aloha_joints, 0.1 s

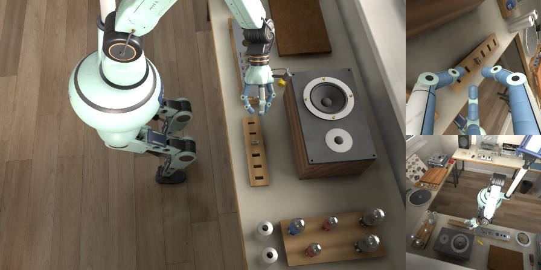R joints 4 22 123 -67 49 -156, 363 -206 100, -4 -70 -71, -88 -32 36, 33, tips 0 -25 147, 21 12 146, -22 12 147. Torso joints 195. Base. Camera 135 -799 1202, 3 43 -90, 99 -11 -2
[0.076, 0.376, 2.143, -1.163, 0.852, -2.714, 0.23, 0.000, -0.025, 0.147, 0.021, 0.012, 0.146, -0.022, 0.012, 0.147, 0.195, 0.000, 0.000, 0.000]

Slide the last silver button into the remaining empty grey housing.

[0.204, 0.406, 2.134, -1.271, 0.777, -2.716, 0.23, 0.000, -0.025, 0.146, 0.021, 0.012, 0.146, -0.021, 0.012, 0.147, 0.195, 0.000, 0.000, 0.000]
